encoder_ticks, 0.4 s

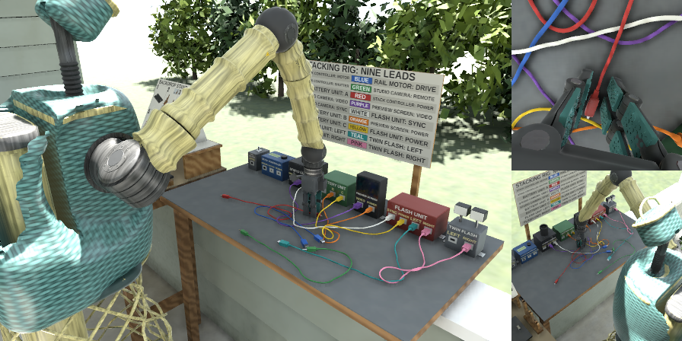R joints 128 6 5 103 -17 -27 91, 740 -227 20, 0 -1 -100, 98 22 0, 23. Torso joints 657. Base. Camera -338 -1051 739, 64 67 -38, 71 -70 -2
3507,2115,2102,3220,1849,1746,3088,23,657,0,0,2048

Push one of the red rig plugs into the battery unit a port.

3505,2114,2102,3219,1850,1748,3093,0,658,0,0,2048
